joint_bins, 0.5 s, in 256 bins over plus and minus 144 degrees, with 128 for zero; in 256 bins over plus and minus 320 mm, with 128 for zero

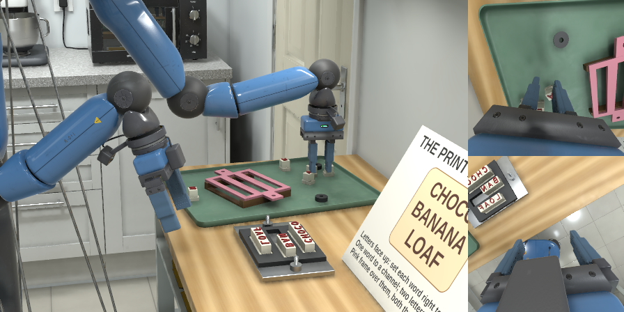R joints -10 -8 138 0 -110 0, 404 -158 149, 34 6 -94, 17 -99 0, 94. L joints 24 27 78 0 -105 90, 550 423 61, 0 0 -100, -92 -40 0, 28. Torso joints 742. Base. Camera 866 -1338 661, -28 91 -31, 96 29 0

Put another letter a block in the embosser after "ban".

128 128 128 128 128 128 255 136 136 114 128 134 119 75 128 128 128 128
